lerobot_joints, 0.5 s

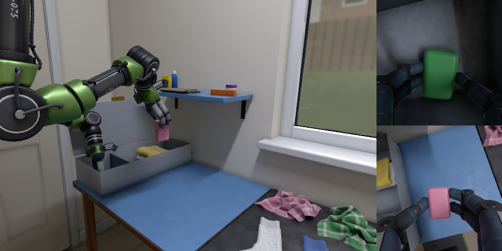R joints -3 -15 128 34 -78 99, 466 -153 297, 46 -7 -88, -21 -98 -3, 25, tips 0 -21 145, 12 21 147, -12 21 146. L joints -9 -10 85 40 -81 69, 363 105 37, 8 -2 -100, -33 -94 -1, 45, tips 0 31 145, 12 -31 146, -12 -31 146. Torso joints 803. Base. Camera -89 -759 467, 74 64 -22, 66 -76 1
{"right_j1.pos": -3.1, "right_j2.pos": -15.3, "right_j3.pos": 128.5, "right_j4.pos": 34.0, "right_j5.pos": -77.5, "right_j6.pos": 98.6, "right_grip.pos": 19, "right_thumb_x.pos": 0.0, "right_thumb_y.pos": -21.0, "right_thumb_z.pos": 144.8, "right_index_x.pos": 11.5, "right_index_y.pos": 20.6, "right_index_z.pos": 146.6, "right_middle_x.pos": -11.5, "right_middle_y.pos": 20.6, "right_middle_z.pos": 146.3, "left_j1.pos": -8.9, "left_j2.pos": -10.2, "left_j3.pos": 84.6, "left_j4.pos": 40.3, "left_j5.pos": -80.9, "left_j6.pos": 69.0, "left_grip.pos": 35, "left_thumb_x.pos": 0.0, "left_thumb_y.pos": 30.7, "left_thumb_z.pos": 144.6, "left_index_x.pos": 11.5, "left_index_y.pos": -30.7, "left_index_z.pos": 146.3, "left_middle_x.pos": -11.5, "left_middle_y.pos": -31.0, "left_middle_z.pos": 146.4, "t1.pos": 803.0, "forward.pos": 0.0, "left.pos": 0.0, "turn_left.pos": 0.0}

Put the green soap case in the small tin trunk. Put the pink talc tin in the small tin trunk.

{"right_j1.pos": -3.1, "right_j2.pos": -15.3, "right_j3.pos": 128.5, "right_j4.pos": 34.0, "right_j5.pos": -77.6, "right_j6.pos": 98.6, "right_grip.pos": 8, "right_thumb_x.pos": 0.0, "right_thumb_y.pos": -5.6, "right_thumb_z.pos": 139.6, "right_index_x.pos": 11.5, "right_index_y.pos": 6.8, "right_index_z.pos": 141.7, "right_middle_x.pos": -11.5, "right_middle_y.pos": 7.7, "right_middle_z.pos": 142.3, "left_j1.pos": -8.8, "left_j2.pos": -9.8, "left_j3.pos": 83.1, "left_j4.pos": 40.4, "left_j5.pos": -80.1, "left_j6.pos": 68.2, "left_grip.pos": 24, "left_thumb_x.pos": 0.0, "left_thumb_y.pos": 16.0, "left_thumb_z.pos": 140.5, "left_index_x.pos": 11.5, "left_index_y.pos": -16.7, "left_index_z.pos": 143.4, "left_middle_x.pos": -11.5, "left_middle_y.pos": -17.0, "left_middle_z.pos": 143.4, "t1.pos": 803.0, "forward.pos": 0.0, "left.pos": 0.0, "turn_left.pos": 0.0}
